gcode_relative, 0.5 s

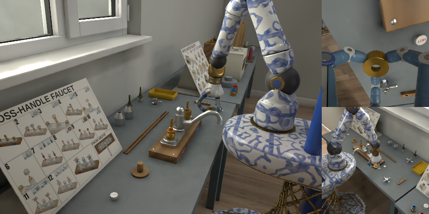R 323 -170 54, 1 -1 -100, 71 -70 2, 35, tips 0 -25 132, 23 13 131, -21 13 132. Base. Camera 127 1008 556, 33 -86 -38, -93 -37 5

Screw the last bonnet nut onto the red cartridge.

G91 G1 X15.5 Y62.9 Z56.0 A0.3 B0.3 C38.5 S20.0
